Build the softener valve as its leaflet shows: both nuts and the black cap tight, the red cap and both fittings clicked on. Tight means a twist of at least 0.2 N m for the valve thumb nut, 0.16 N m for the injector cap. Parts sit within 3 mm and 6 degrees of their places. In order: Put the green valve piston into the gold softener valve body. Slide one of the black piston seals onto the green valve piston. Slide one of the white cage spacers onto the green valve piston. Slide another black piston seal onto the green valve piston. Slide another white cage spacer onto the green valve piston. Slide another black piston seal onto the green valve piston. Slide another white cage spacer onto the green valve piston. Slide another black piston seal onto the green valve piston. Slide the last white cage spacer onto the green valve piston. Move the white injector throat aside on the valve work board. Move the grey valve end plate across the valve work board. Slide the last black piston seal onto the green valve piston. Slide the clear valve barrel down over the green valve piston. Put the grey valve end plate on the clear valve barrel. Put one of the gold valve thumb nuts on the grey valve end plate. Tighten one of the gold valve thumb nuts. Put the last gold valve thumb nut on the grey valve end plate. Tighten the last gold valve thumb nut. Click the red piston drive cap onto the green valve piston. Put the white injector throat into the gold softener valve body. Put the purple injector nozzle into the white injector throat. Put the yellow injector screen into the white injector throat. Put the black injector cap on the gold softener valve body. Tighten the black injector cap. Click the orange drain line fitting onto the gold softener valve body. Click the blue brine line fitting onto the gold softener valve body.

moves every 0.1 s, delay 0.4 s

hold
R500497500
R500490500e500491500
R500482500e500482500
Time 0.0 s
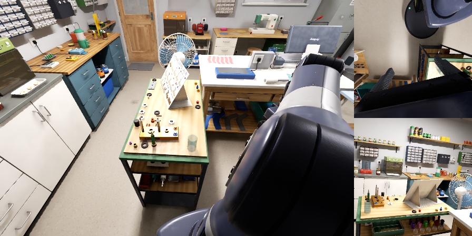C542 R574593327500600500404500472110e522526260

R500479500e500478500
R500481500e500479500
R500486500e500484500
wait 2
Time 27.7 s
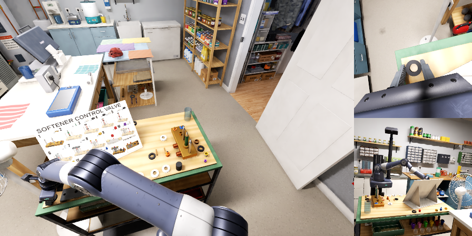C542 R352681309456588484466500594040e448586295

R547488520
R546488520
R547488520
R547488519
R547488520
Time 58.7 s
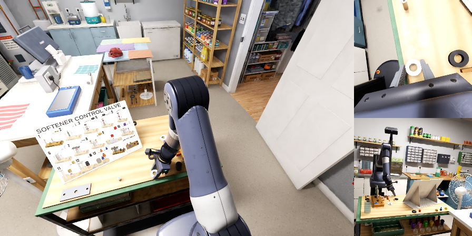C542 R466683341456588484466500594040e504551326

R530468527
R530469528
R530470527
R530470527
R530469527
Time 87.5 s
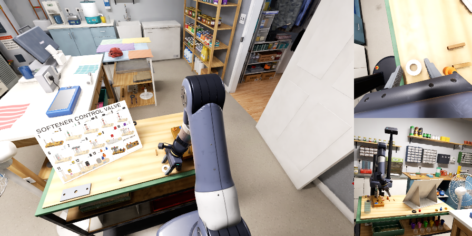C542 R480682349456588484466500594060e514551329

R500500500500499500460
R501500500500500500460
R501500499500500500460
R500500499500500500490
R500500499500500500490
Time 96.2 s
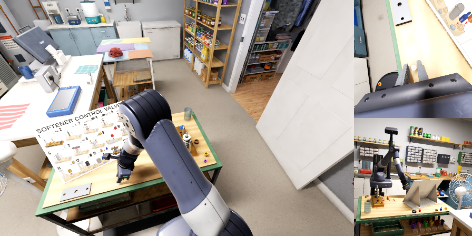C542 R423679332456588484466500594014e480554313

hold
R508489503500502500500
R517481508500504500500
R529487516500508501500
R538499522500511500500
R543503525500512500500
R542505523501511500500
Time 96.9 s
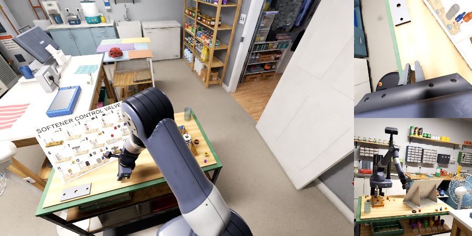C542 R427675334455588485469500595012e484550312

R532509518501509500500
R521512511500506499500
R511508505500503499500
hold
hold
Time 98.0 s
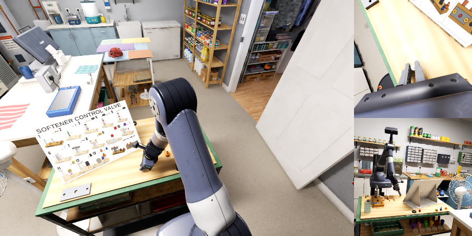C542 R449679348453588496491500600013e495550321

R484492492500499501540
R471491487500497500540
R460494483500496500536
R454497482500496500500
R454499481500497500500
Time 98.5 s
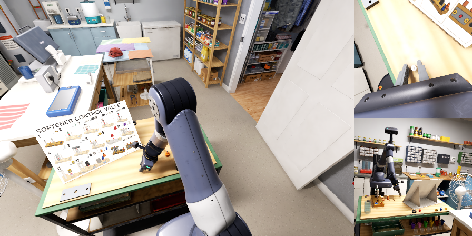C542 R447679347453588496491500600032e494549319

R454499481500497500500
R453498481500496501500
R453498481500496501500
R453497481500496501500
R453498480500496500500
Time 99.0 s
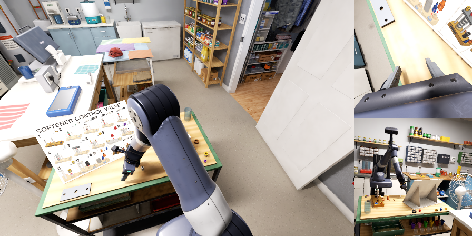C542 R424677337454588493485500599072e481552311

R454498480500497500500
R454498480500497501500
R454498481500496501500
R458499483500496501500
R467501486500497501500
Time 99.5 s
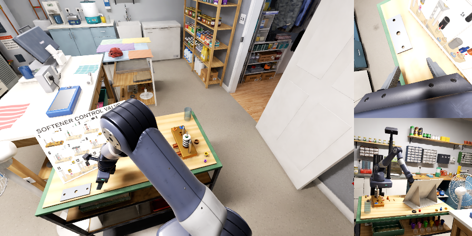C542 R398676326455589489477500597072e468558304

R480501492
R492500496
R499499499500500500500
R501499500
hold
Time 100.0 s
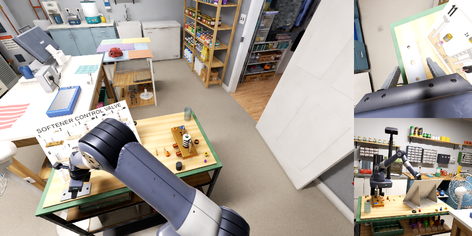C542 R376677316455588487472500596072e459567299

R502503500
R501509500
R501513499
R501512499
R501509499
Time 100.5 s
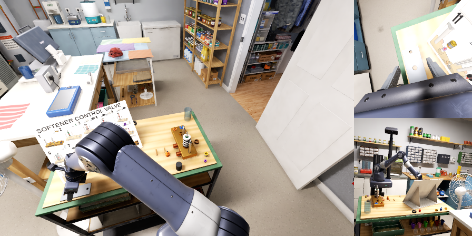C542 R375677316455588487472500596072e459567299

R501503500
hold
hold
R501499500500500500460
R501499500500500500460
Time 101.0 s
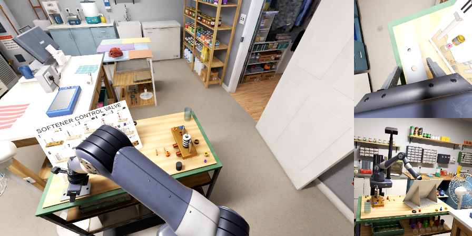C542 R375683316455588487472500596072e457571300

R501499500500500500460
R501499499500500500460
R501499499500500501490
R501499499500500501490
R501500500500500500490
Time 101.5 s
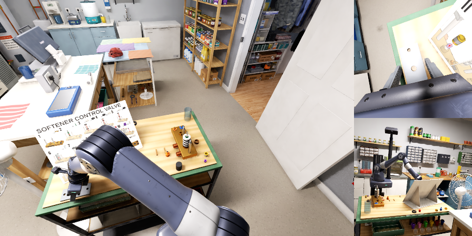C542 R375683316455588487472500596055e457571300

hold
hold
hold
hold
R511490503
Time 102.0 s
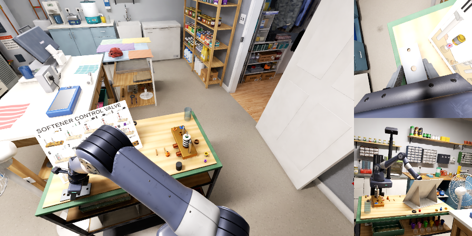C542 R375683316455588487472500596053e457571300

R523481507
R534477511
R541479513
R544480514
R546479515
R546479515
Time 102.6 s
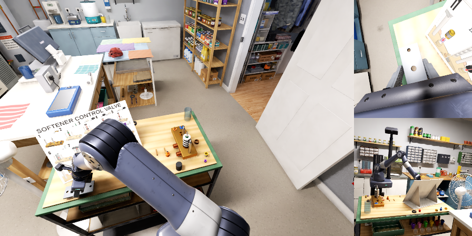C542 R384677319455588487472500596053e463563301

R545480515
R545480515
R545480514
R545480515
R545480515
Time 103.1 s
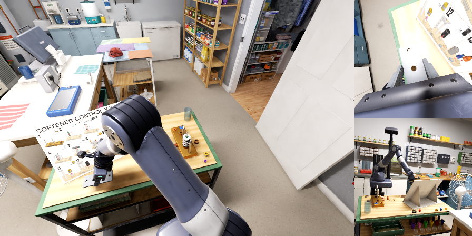C542 R407666328454588487472500596053e479549304

R544480515500501500500
R544481514
R545480515
R545480515
R545480515
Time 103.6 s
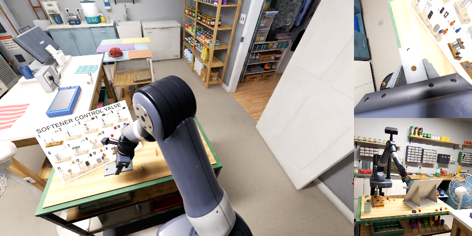C542 R431655337454588487472500596053e496539304

R544480515
R545480515
R544481515
R537484513
R529487510
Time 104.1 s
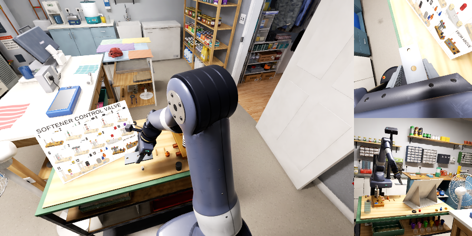C542 R455644346454588487473500596053e511533300

R516493506
R505497502
hold
hold
B499497500
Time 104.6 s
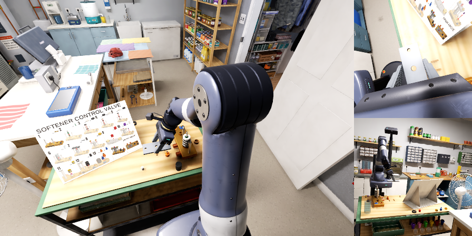C542 R472637352454588487473500596053e519531298

B497488500
B495475501
B492462502
B490452502
B489446502
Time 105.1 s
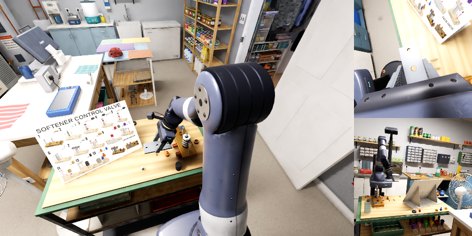C542 R473637352455588487473500596053e520531298

B488442502
B487441502
B488443502
B489448502
B491457501
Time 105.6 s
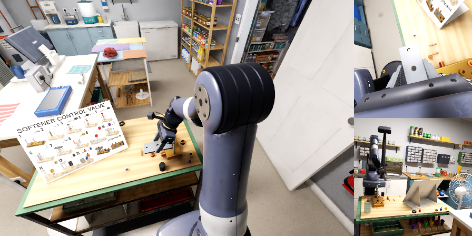C542 R472637352455588487473500596053e519531298

B493467501
B496479501
hold
B500497504
B500494510
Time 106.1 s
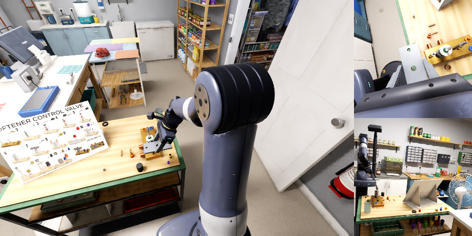C542 R472637352454588487473500596053e518531298

B500488517
B500482524
B500478530
B501474536
B501469542
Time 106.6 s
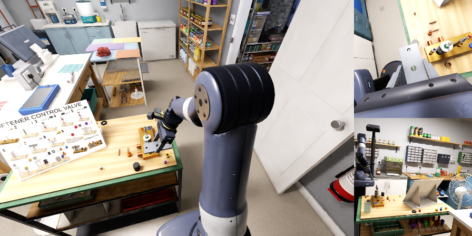C542 R472637352455588487473500596053e519531298

B502465549
B502461554
B502458558
B503454564
B503450569
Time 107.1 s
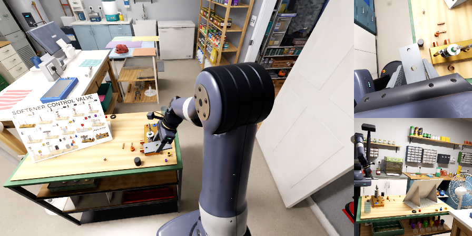C542 R472637352455588487473500596053e519531298

B503449571
B504445576
B504444576
B504442580
B504442581
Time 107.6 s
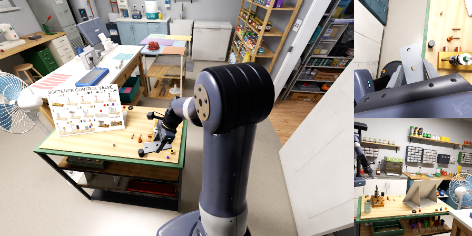C542 R472637352455588487473500596053e519531298

B504442581
B505439584
B505441581
B505441582
B504442580
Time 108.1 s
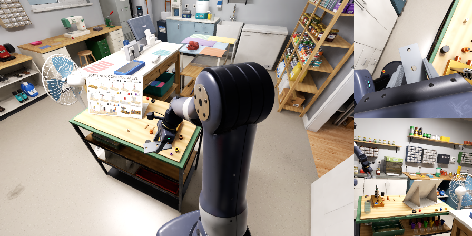C542 R472637352455588487473500596053e519531298

B504442581
B504444578
B504447573
B503448572
B503452566
